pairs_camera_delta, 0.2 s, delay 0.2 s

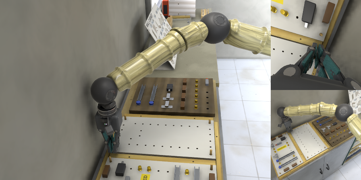R -79 198 1064, 9 85 52, -98 -2 21, 6. Base. Camera 777, -9 -85 -52

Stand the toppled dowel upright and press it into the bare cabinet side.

position x=+1 y=+8 z=+5 grip=-6 | base forward=+0 left=+0 turn_left=+0.0
